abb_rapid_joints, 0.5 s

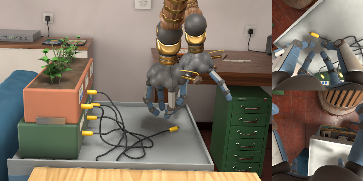R joints 30 84 -115 124 78 -83 37, 439 -93 81, -11 -20 -97, 49 84 -22, 195, tips 0 -136 159, 137 0 162, 0 138 162, -139 0 162. L joints 37 105 -131 119 85 -36 10, 551 136 81, 1 -19 -98, -36 92 -18, 35, tips 0 28 179, 27 0 179, 0 -27 179, -27 0 179. Torso joints 361. Camera 495 1308 510, 13 -95 -30, -99 -14 3
T_ROB_R: MoveAbsJ [29.8,83.9,-115.3,124.0,77.6,-83.4,37.3], vmax, fine, tool0;
T_ROB_R: g_MoveTo 195.4;
T_ROB_R: Set_thumb [0.0,-136.3,158.9];
T_ROB_R: Set_index [136.6,0.1,162.4];
T_ROB_R: Set_middle [0.3,137.8,161.7];
T_ROB_R: Set_ring [-138.7,0.2,161.7];
T_ROB_L: MoveAbsJ [36.5,104.7,-131.2,119.3,85.0,-36.4,9.6], vmax, fine, tool0;
T_ROB_L: g_MoveTo 34.6;
T_ROB_L: Set_thumb [0.0,27.6,178.7];
T_ROB_L: Set_index [27.0,0.4,179.0];
T_ROB_L: Set_middle [0.1,-26.6,178.5];
T_ROB_L: Set_ring [-27.2,0.1,178.7];
Set_torso [361.1];

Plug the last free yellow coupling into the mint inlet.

T_ROB_R: MoveAbsJ [25.2,80.9,-114.8,122.7,77.5,-83.9,44.7], vmax, fine, tool0;
T_ROB_R: Set_thumb [0.0,-136.3,159.0];
T_ROB_R: Set_index [137.9,0.1,161.3];
T_ROB_R: Set_middle [0.4,137.8,161.7];
T_ROB_R: Set_ring [-138.6,0.2,161.8];
T_ROB_L: MoveAbsJ [41.4,92.1,-124.3,111.4,99.4,-49.6,-28.2], vmax, fine, tool0;
T_ROB_L: g_MoveTo 35.0;
T_ROB_L: Set_thumb [0.0,28.2,178.7];
T_ROB_L: Set_index [27.5,0.4,179.2];
T_ROB_L: Set_middle [0.1,-26.7,178.5];
T_ROB_L: Set_ring [-27.3,0.3,178.7];
Set_torso [360.1];
